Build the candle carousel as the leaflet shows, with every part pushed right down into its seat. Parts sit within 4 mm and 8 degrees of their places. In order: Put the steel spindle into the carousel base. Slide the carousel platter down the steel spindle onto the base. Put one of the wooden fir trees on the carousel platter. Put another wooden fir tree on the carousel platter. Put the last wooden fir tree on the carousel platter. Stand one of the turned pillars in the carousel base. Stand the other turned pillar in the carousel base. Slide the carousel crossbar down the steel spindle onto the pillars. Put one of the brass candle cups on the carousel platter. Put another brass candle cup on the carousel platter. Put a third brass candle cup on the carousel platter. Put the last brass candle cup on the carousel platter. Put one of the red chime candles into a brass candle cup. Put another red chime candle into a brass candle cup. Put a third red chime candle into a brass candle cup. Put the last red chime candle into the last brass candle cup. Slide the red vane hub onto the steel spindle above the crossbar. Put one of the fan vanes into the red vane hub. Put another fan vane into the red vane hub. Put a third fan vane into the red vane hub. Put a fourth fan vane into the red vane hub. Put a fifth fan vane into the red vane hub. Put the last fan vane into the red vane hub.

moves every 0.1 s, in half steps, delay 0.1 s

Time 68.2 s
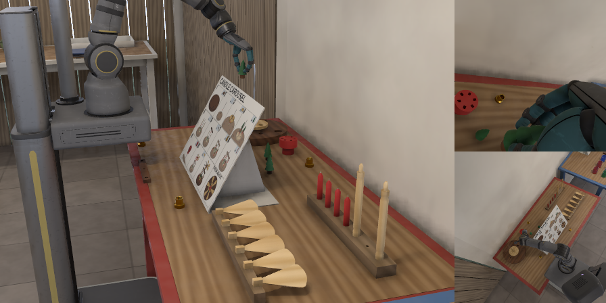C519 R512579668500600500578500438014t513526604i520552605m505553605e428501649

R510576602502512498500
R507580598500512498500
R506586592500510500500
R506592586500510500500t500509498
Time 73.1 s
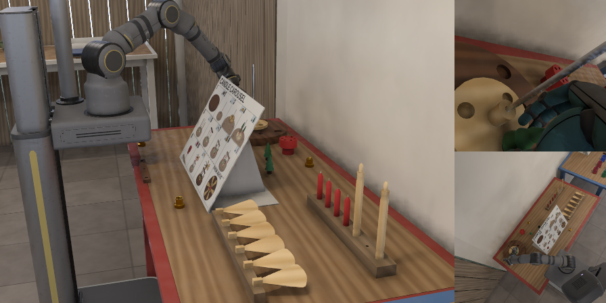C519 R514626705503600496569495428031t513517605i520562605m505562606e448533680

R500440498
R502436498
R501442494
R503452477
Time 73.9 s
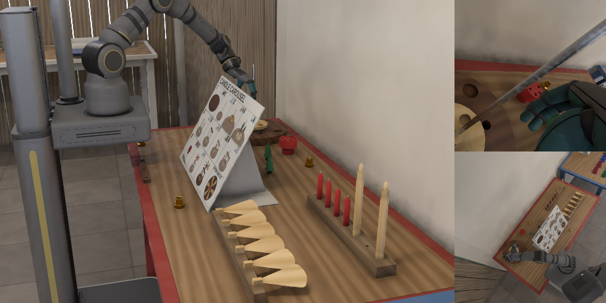C519 R515607695503600496569495428037t513515605i520564605m506564606e444519671

R512446391495516507500
R512450397493522509500
R510454408493524511500
R509466430495520509500
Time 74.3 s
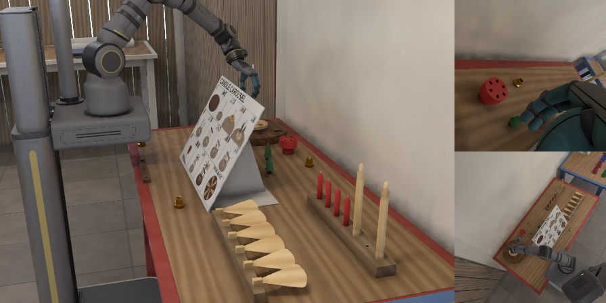C519 R517598676497600493561496421037t513515605i520564605m506564606e443513662

R506478453497514506500
R503490477499508504500
hold
R502498498
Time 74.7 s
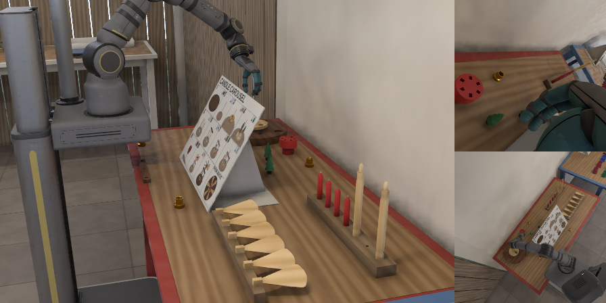C519 R518595670494600492555497417037t513515605i520564605m506564606e443512660

hold
hold
R500500498 B501500500
B507503500
B516506500
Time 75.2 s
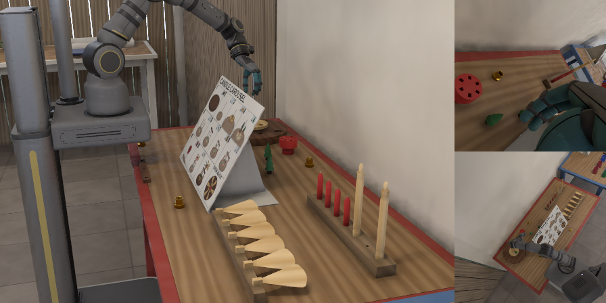C519 R518595670494599492555497417037t513515605i520564605m506564606e444512661

B520507500
B514504500
hold
hold
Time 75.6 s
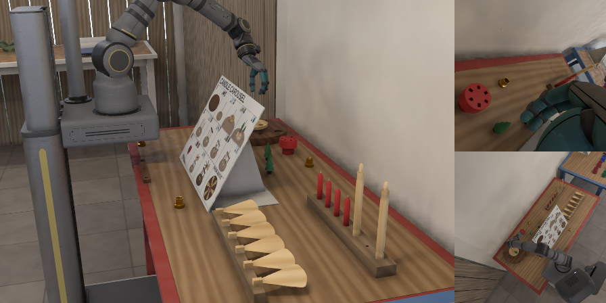C519 R524596674493599492555497417037t513515605i520564605m506564606e449512664

hold
hold
hold
hold
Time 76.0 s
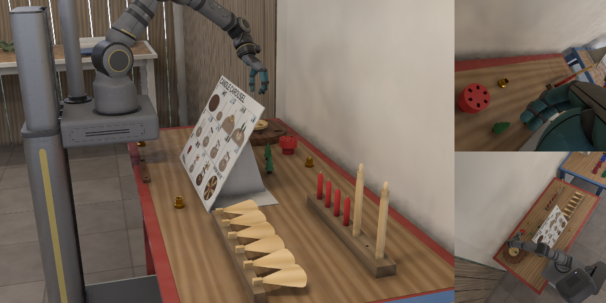C519 R523595673494599492555497417037t513515605i520564605m506564606e449512664

R501504490500504502500
R503512479499508504500
R507526459497514506500
R510540442497520508500
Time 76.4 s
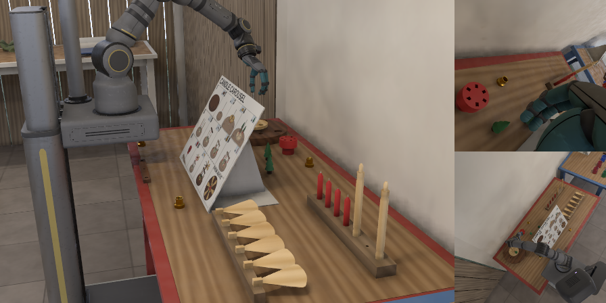C519 R524597671492599492553498415037t513515605i520564605m506564606e451514664

R514552425497528510500
R517562415498532514500
R520570412498532514500
R521574416498528512500
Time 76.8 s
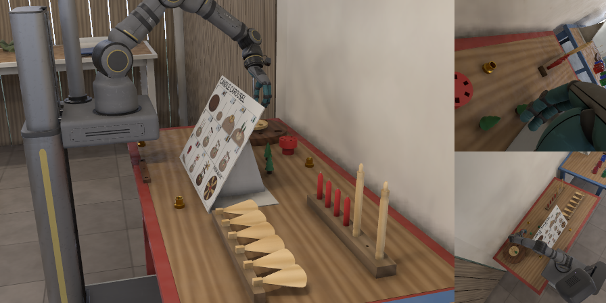C519 R526607658483598492537499407037t513515605i520564605m506564606e460521662

R521574431497522510500
R519568447499514506500
R514554468
R506538483500502500500
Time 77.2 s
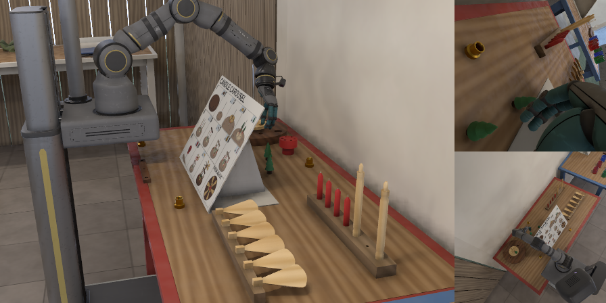C519 R529618647476597494525500403037t513515605i520564605m506564606e467530660

R501520494
hold
hold
hold
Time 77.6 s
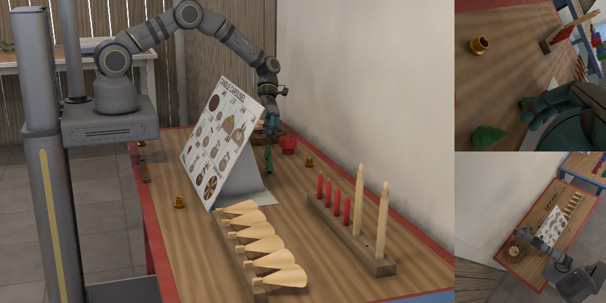C519 R530624645476597494525500403037t513515605i520564605m506564606e469533660

hold
hold
R500500502
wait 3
R501506494
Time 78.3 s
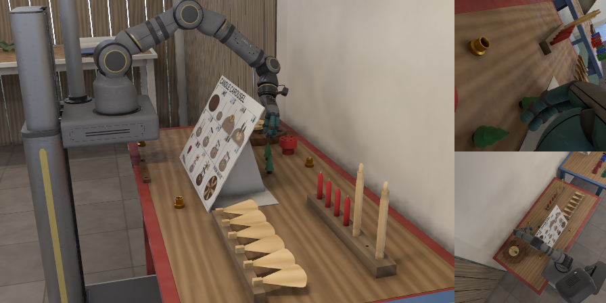C519 R530624645476597494525500403037t513515605i520564605m506564606e469533660

R500516488
R502532484
R502544484t500504500i500497500m500496500
R503554490t500505500i500495500m500494500
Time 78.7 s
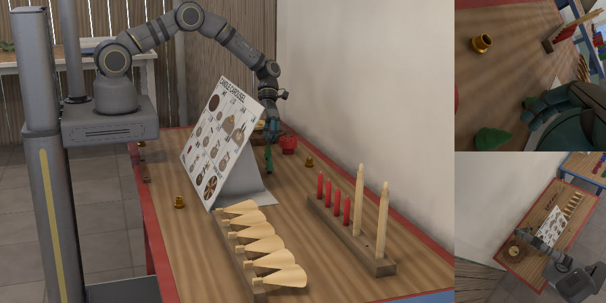C519 R530629643476597494524500403036t513515605i520564605m506564606e470536660

R501558494i500495500
R500550498t500505499m499498499
R500536500t500501500i500498500m500499500
R500520500
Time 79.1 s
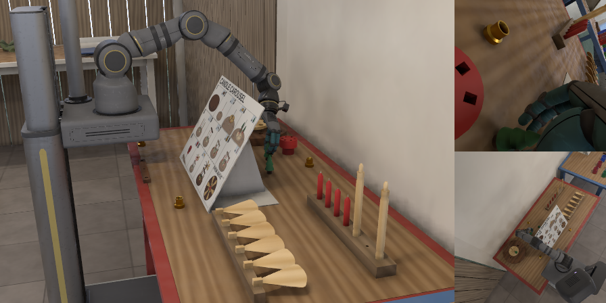C519 R531638642475597494524500403025t513521604i520559605m505559605e473543660

hold
hold
Rt500503500i500497500m500497500
Rt500505500i500495500m500494500
Rt500505500i500494500
